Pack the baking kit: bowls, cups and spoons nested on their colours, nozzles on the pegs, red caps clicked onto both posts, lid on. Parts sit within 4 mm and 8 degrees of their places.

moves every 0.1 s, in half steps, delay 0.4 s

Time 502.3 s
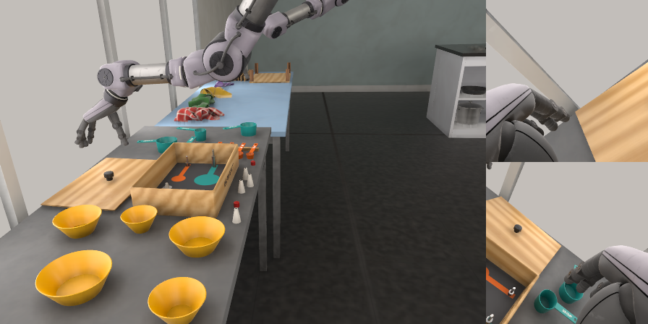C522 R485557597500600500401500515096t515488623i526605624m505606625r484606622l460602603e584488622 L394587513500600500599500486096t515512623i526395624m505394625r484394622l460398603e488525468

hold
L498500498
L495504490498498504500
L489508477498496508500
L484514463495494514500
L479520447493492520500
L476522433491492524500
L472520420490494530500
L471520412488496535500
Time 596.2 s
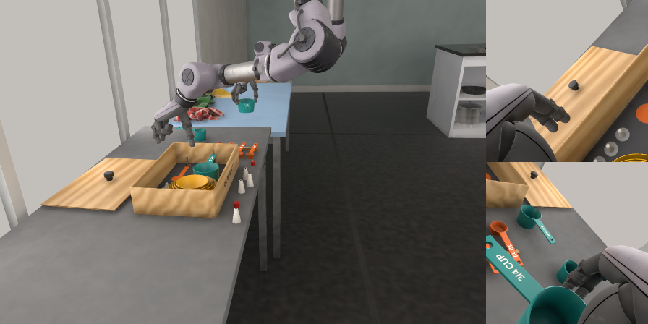C522 R497599677500600500404500472072t515504624i525591625m505592625r488543557l472540552e586539641 L445590516500600501590500457096t515510623i526396625m505396625r489460566l473462559e537522471

B497485555
B497483560
B497482563
B496481567
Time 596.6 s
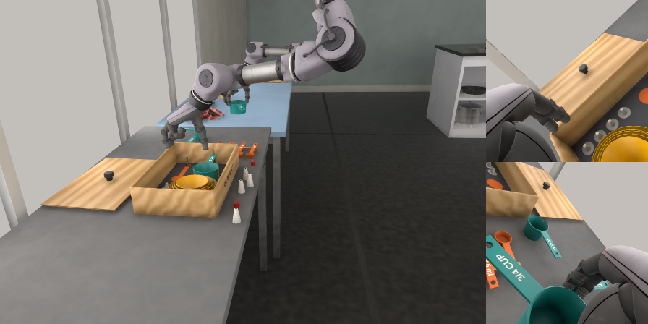C522 R487599672500600500408500460072t515504624i525591625m505592625r488543557l472540552e580539647 L456590506500600501595500468096t515510623i526396625m505396625r489460566l473462559e551522473

B496481571
Rt502508500 B497480574
B497479577
B496478579
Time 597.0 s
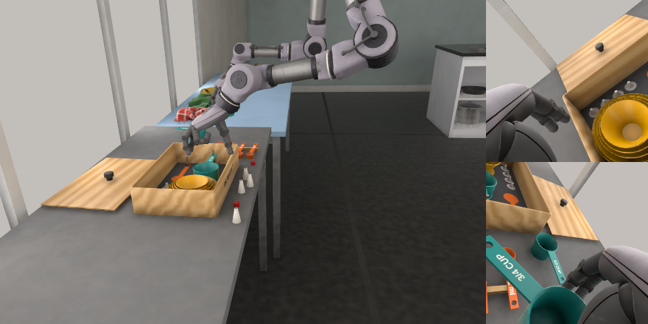C522 R474599662500600500417500444072t515504624i525591625m505592625r488543557l472540552e570539655 L474590494500600501599500487096t515510623i526396625m505396625r489460566l473462559e573522478

B496477581
B496477583
Rt499508500 B496477582
B496477582
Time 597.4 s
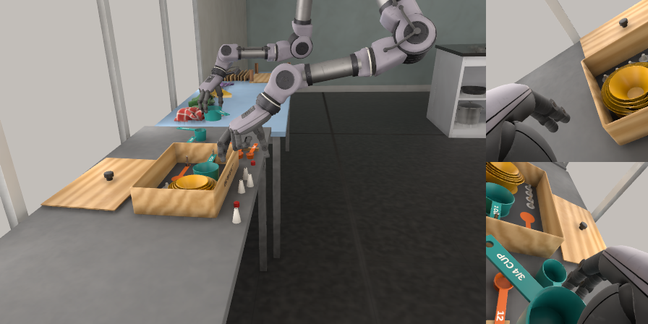C522 R460599647500600500433500426072t516504624i525591625m505592625r488543557l472540552e556539662 L499590483500600501600500510096t515510623i526396625m505396625r489460566l473462559e599522490

B496477584
B496477583
B497478581
B497477582
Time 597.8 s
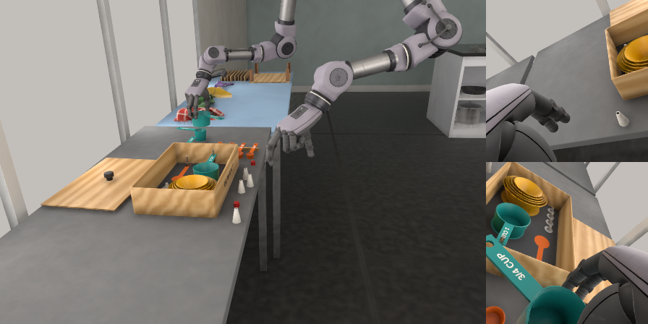C522 R450599627500600500454500411072t516504624i525591625m505592625r488543557l472540552e539539666 L529590478499600501594500535096t515510623i526396625m505396625r489460566l473462559e623522511

B496478579
L500500500500500498500 B496479576
B496480574
B497480571
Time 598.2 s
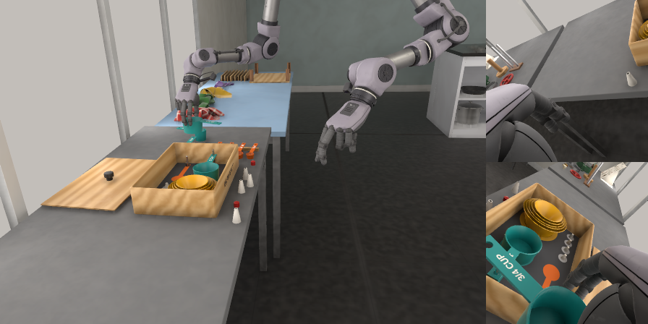C522 R444599605500600500478500403073t515504624i525591625m505592625r488543557l472540552e520539665 L559590481499600501582500558096t515510623i526396625m505396625r489460566l473462559e642522537

B497481569
B497483563
B497484560
B497485555
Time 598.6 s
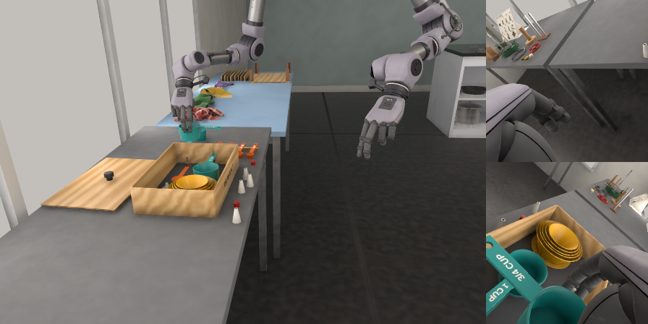C522 R445599584500600500501500400073t515504624i525591625m505592625r488543557l472540552e505539661 L585590491500600501566500575096t515510623i526396625m505396625r489460566l473462559e653522564

B497486551
B497487546
B497488541
B498490536
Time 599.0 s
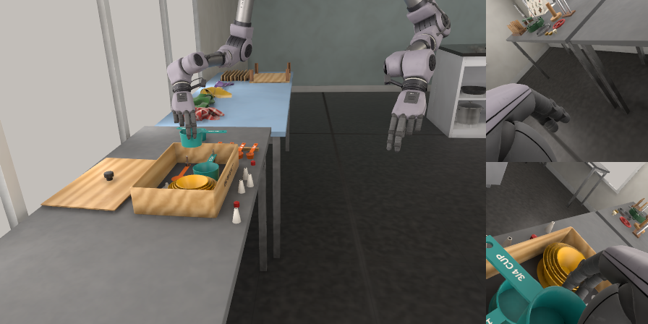C522 R449599567500600500520500402072t515504624i525591625m505592625r488543557l472540552e492539654 L605590503500600501550500586096t515510623i526396625m505396625r489460566l473462559e657522589

B498492529
B499494523
B499495518
B499497512
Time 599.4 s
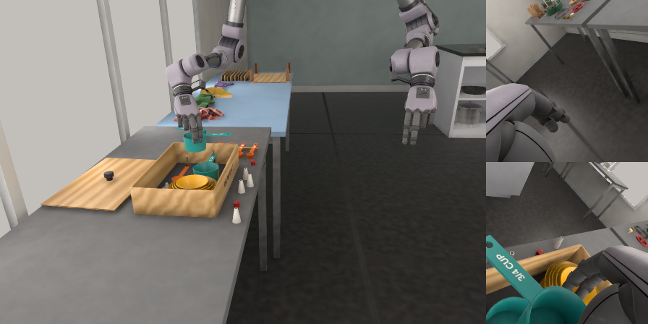C522 R453599557500600500534500406072t515504624i525591625m505592625r488543557l472540552e484539647 L617590514500600500538500593096t515510623i526396625m505396625r489460566l473462559e656522608

B499499505
hold
hold
hold
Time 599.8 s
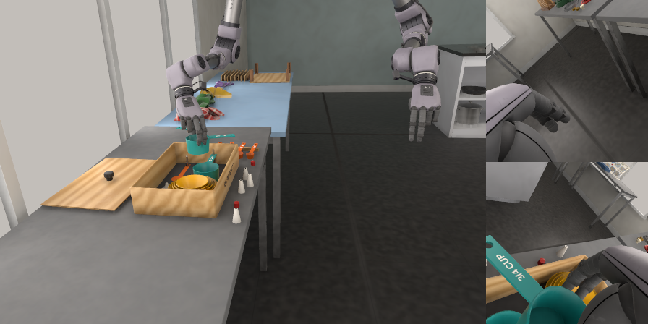C522 R456599551500600500540499408072t515504624i525591625m505592625r488543557l472540552e480539644 L622590520500600500532500595096t515510623i526396625m505396625r489460566l473462559e655522617

hold
R500500500500496500500
R502502500500488500500
R502504502500478500500
R504506502500472500500
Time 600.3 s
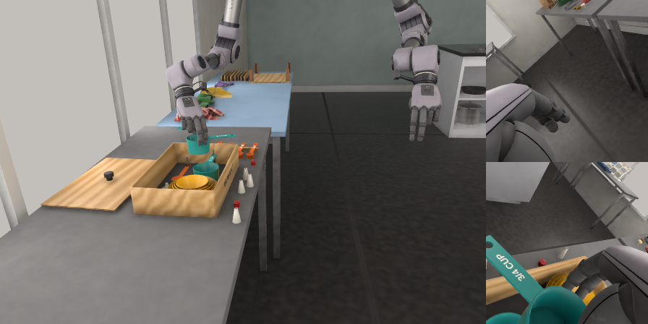C522 R456599551500600500540499408072t515504624i525591625m505592625r488543557l472540552e480539643 L622590520500600500531500595096t515510623i526396625m505396625r489460566l473462559e655522618

R504508504500468500500
R506508504500466500500
R506508504500466500500
R506508504500466500500
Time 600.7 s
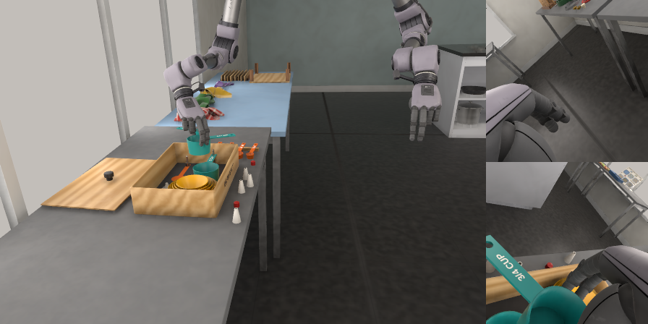C522 R457600551500600500551499414073t515504624i525591625m505592625r488543557l472540552e478539642 L622590520500600500531500595096t515510623i526396625m505396625r489460566l473462559e655522618

R504508502500466500500
R504508502500466498500
R506508502502466498500
R506508504502464500500
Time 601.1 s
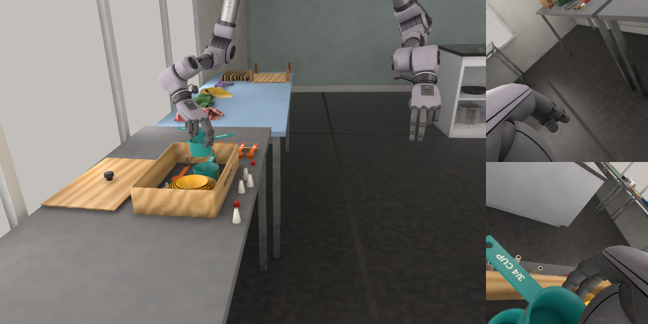C522 R458602552500600499571499430073t515504624i525591625m505592625r488543557l472540552e475538638 L622590520500600500531500595096t515510623i526396625m505396625r489460566l473462559e655522618

R506506504500466500500
R504508504500466500500
R504508502500466500500
R506508502500466500500
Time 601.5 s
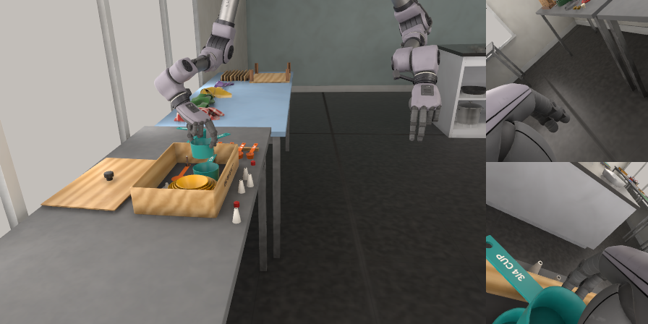C522 R459604553501600500589499454073t515504624i525591625m505592625r488543557l472540552e474537629 L622590520500600500531500595096t515510623i526396625m505396625r489460566l473462559e655522618

R506508504500466500500
R506508502500466500500
R504508502502468502500
R504510502502474502500
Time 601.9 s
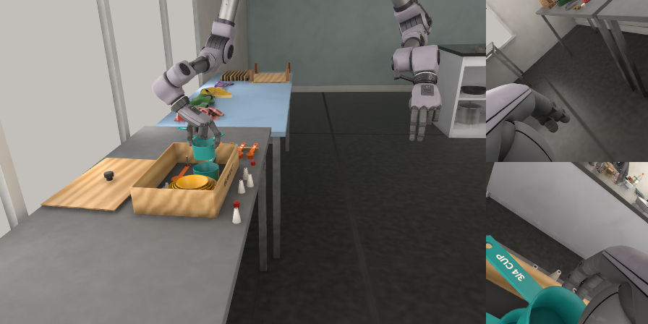C522 R460606554501600500597499476073t515504624i525591625m505592625r488543557l472540552e474536624 L622590520500600500531500595096t515510623i526396625m505396625r489460566l473462559e655522618

R502516502500486500500
R500518502500496500500
R500512500
hold
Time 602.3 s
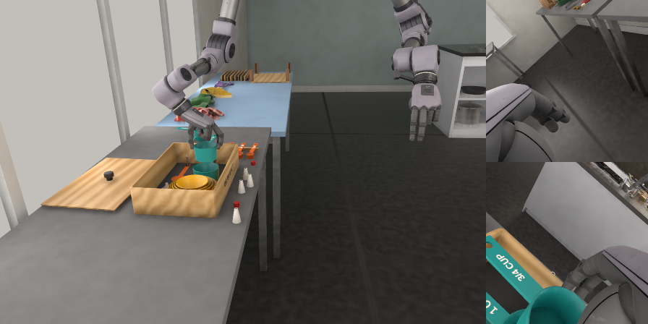C522 R461608555500600500600500501073t515504624i525591625m505592625r488543557l472540552e476535616 L622590520500600500531500595096t515510623i526396625m505396625r489460566l473462559e655522618

R500500500
hold
hold
R498504500502500500500
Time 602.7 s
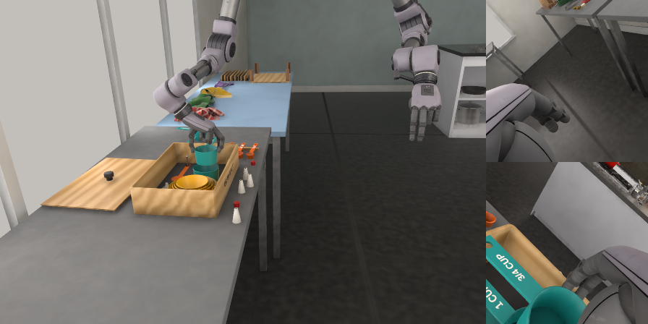C522 R462611555500600500600500505073t515504624i525591625m505592625r488543557l472540552e476534613 L622590520500600500531500595096t515510623i526396625m505396625r489460566l473462559e655522618

R494510500
R494512500502500500500t501509500
R494512502504500500500
R498520500
R500530500
